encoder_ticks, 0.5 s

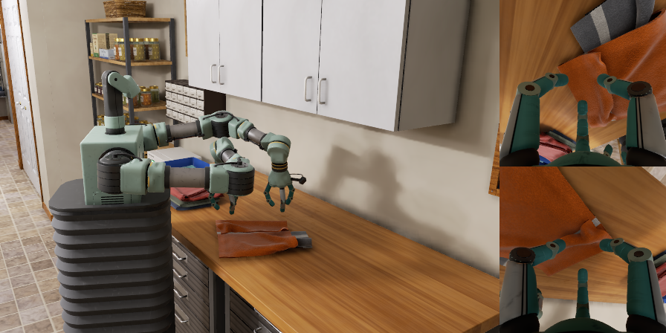R joints 87 9 -86 110 -131 104 142, 409 78 125, 9 18 -98, -30 94 14, 60, tips 0 -38 146, 33 19 146, -33 19 146. L joints 100 8 -110 65 -111 98 -67, 615 73 125, 8 13 -99, -3 -99 -14, 51, tips 0 34 146, 29 -17 147, -29 -17 146. Torso joints 480. Base. Camera 243 -1590 765, 14 95 -28, 99 -15 1
3036,2147,1074,3299,555,3226,3661,60,0,-38,146,33,19,146,-33,19,146,3190,2143,795,2788,786,3158,1284,51,0,34,146,29,-17,147,-29,-17,146,480,0,0,2048

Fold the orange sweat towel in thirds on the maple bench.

3048,2047,1055,3172,566,3266,3686,51,0,-34,146,29,17,146,-30,17,146,3180,2207,814,2827,807,3134,1249,51,0,33,146,29,-17,146,-29,-17,146,480,0,0,2048
